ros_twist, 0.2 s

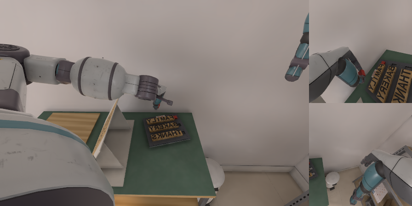R 597 76 1374, 0 0 -100, 100 0 0, 119, tips 21 -14 152, 30 130 154, 6 130 155. L 570 512 1026, 11 24 -96, -87 -44 -21, 8, tips 22 -38 153, 23 -78 155, 9 -56 79. Base. Camera 154 66 1493, 53 60 -60, 75 -66 0

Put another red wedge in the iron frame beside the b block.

right_twist: {linear: {x: 0.000, y: 0.000, z: 0.000}, angular: {x: 0.00, y: 0.00, z: 0.00}}
right_gripper: {position: 0.119}
right_thumb: {thumb_x: 0.000, thumb_y: 0.000, thumb_z: 0.000}
right_index: {index_x: 0.000, index_y: 0.000, index_z: 0.000}
right_middle: {middle_x: 0.000, middle_y: 0.000, middle_z: 0.000}
left_twist: {linear: {x: 0.073, y: -0.042, z: -0.073}, angular: {x: -0.02, y: 0.21, z: 0.35}}
left_gripper: {position: 0.000}
left_thumb: {thumb_x: 0.003, thumb_y: 0.009, thumb_z: 0.001}
left_index: {index_x: 0.000, index_y: 0.000, index_z: 0.000}
left_middle: {middle_x: 0.000, middle_y: 0.000, middle_z: 0.000}
cmd_vel: {linear: {x: 0.000, y: 0.000}, angular: {z: 0.00}}
